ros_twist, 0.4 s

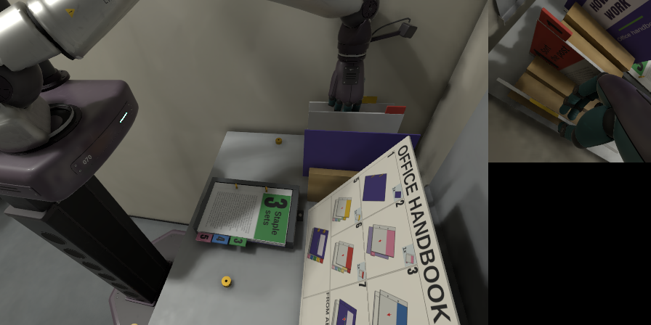R 618 351 146, 0 45 -90, 0 -90 -45, 9, tips 15 35 124, 24 60 125, 7 59 125, -10 41 66, -21 39 59. Base. Camera 535 -267 586, -25 64 -72, 97 22 -13

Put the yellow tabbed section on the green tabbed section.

twist: {linear: {x: 0.000, y: 0.000, z: 0.000}, angular: {x: 0.00, y: 0.00, z: 0.00}}
gripper: {position: 0.004}
thumb: {thumb_x: 0.000, thumb_y: -0.003, thumb_z: 0.000}
index: {index_x: 0.000, index_y: -0.012, index_z: 0.000}
middle: {middle_x: -0.002, middle_y: -0.001, middle_z: 0.001}
ring: {ring_x: 0.000, ring_y: 0.000, ring_z: 0.000}
little: {little_x: 0.000, little_y: 0.000, little_z: 0.000}
cmd_vel: {linear: {x: 0.000, y: 0.000}, angular: {z: 0.000}}
